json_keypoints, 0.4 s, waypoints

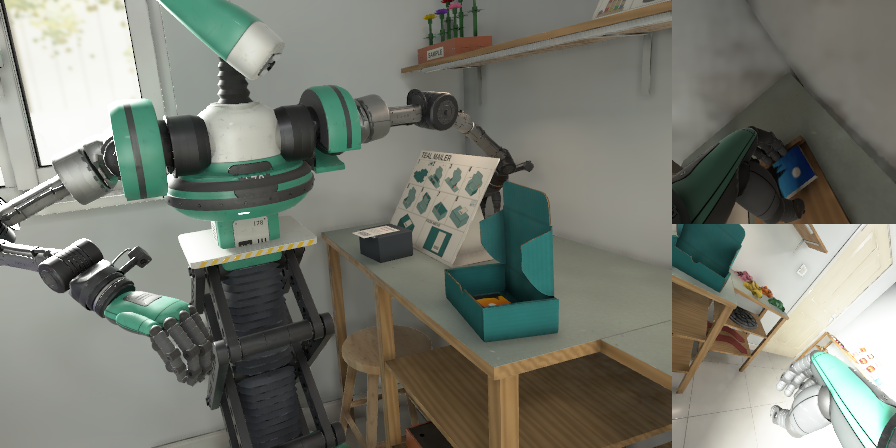R 432 -198 94, 22 22 -95, 65 69 31, 20, tips 15 29 124, 21 64 125, 4 64 125, -13 65 122, -27 67 110. L -136 815 33, 0 -1 -100, 99 -11 0, 62, tips 15 -8 125, 21 -85 126, 4 -85 125, -12 -86 121, -28 -88 109. Base. Camera 1078 -242 422, -90 38 -23, 41 91 -9
{"right": {"points": [406.5, -225.2, 208.0, 419.3, -212.2, 87.7, 445.5, -184.7, 100.1], "thumb": [15.1, 29.3, 124.2], "index": [21.1, 64.1, 125.4], "middle": [3.9, 64.2, 125.5], "ring": [-12.8, 64.9, 121.7], "little": [-27.3, 67.0, 109.6]}, "left": {"points": [-136.8, 816.3, 153.0, -95.5, 811.0, 33.2, -177.2, 819.8, 32.8], "thumb": [15.4, -7.8, 124.6], "index": [20.8, -84.9, 125.5], "middle": [3.7, -85.2, 125.4], "ring": [-12.2, -86.1, 121.3], "little": [-27.9, -87.8, 109.1]}, "base": [0.0, 0.0, 0.000]}

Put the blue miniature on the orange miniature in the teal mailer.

{"right": {"points": [406.6, -225.2, 207.9, 419.4, -212.3, 87.6, 445.5, -184.7, 100.0], "thumb": [14.9, 29.0, 124.3], "index": [21.1, 63.5, 125.6], "middle": [3.9, 64.3, 125.4], "ring": [-12.8, 64.6, 121.8], "little": [-27.4, 67.1, 109.6]}, "left": {"points": [-122.2, 815.0, 152.4, -80.5, 809.6, 32.5, -163.1, 818.6, 32.2], "thumb": [15.4, -7.9, 124.6], "index": [21.8, -85.3, 125.5], "middle": [4.7, -85.1, 125.4]}, "base": [-0.1, 0.0, 0.000]}
